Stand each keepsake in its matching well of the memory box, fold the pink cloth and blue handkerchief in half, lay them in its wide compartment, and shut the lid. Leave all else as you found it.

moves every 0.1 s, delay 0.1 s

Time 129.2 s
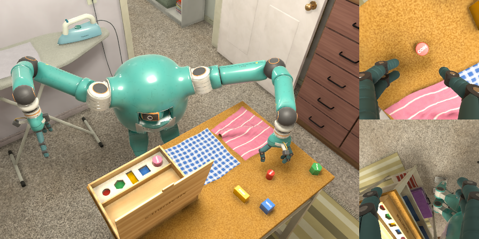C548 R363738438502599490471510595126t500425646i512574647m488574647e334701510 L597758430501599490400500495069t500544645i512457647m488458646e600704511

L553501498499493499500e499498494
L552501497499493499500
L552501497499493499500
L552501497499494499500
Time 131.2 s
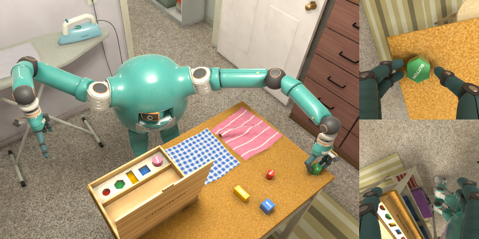C548 R363738438502599490471510595126t500425646i512574647m488574647e334701510 L643771430506599487407501464051t500534645i512466647m488466646e600710501

Lm500499500
Lt500497501i500503501m500503501
Lt500493500i500510500m500510500
Lt500498500i500501500m500501500
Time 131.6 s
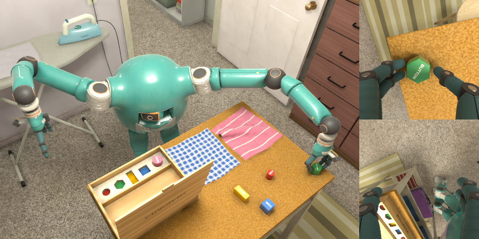C548 R363738438502599490471510595126t500425646i512574647m488574647e334701510 L643772430506599487407501464046t500532646i512469647m488469647e600710501

Lt500494499i500505499m500505499
Lt500497500i500501500m500501500
Lt500494499i500505499m500505499
Lt500491498i500508499m500508499
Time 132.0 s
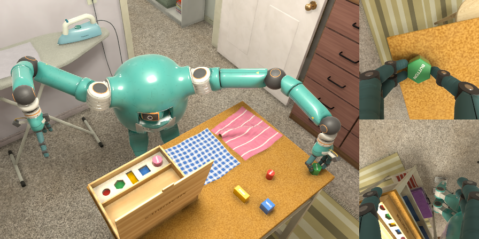C548 R363738438502599490471510595126t500425646i512574647m488574647e334701510 L643771430506599487407501464036t500527645i512474646m488474646e600710501

Lt500488496i500510497m500510497
Lm500509498
Lt500487496i500510497m500510497
Li500510498m500510498
hold
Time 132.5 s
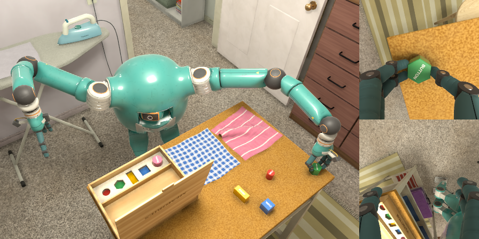C548 R363738438502599490471510595126t500425646i512574647m488574647e334701510 L643771430506599487407501464034t500526645i512475646m488475646e600710501

hold
L500484500
L499467499e497490499
L492458499e496485502
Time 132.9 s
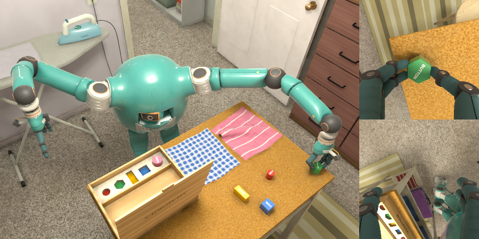C548 R363738438502599490471510595126t500425646i512574647m488574647e334701510 L643767430506599487407501464034t500526645i512475646m488475646e600709501

L482457498500499500500
L467470498
L453487497500499501500
L446496496500498501500
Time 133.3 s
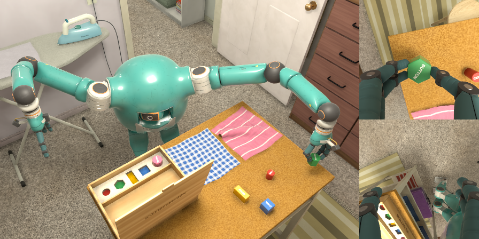C548 R363738438502599490471510595126t500425646i512574647m488574647e334701510 L632752429507599486407501463034t500526645i512475646m488475646e599704504

L446499496
L444499495500499501500
L446499496500498501500
L445500496500498501500
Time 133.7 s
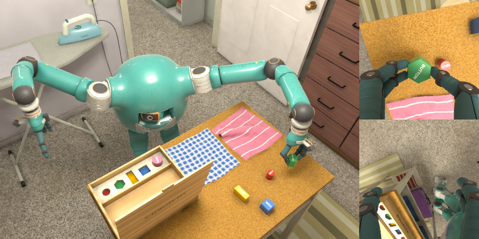C548 R363738438502599490471510595126t500425646i512574647m488574647e334701510 L608751427507599487408501461034t500526645i512475646m488475646e599703509

L445500496500498501500
L445499496e496492489
L445499496501499501500e495491485
L445499496500498501500
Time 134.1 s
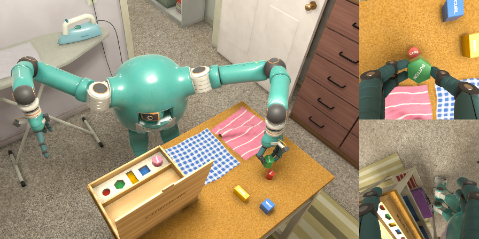C548 R363738438502599490471510595126t500425646i512574647m488574647e334701510 L584750426508599487409502459034t500526645i512475646m488475646e599701507

L446500496500498501500
L446499496501498501500
L446499496
L446500496500498500500e486489470
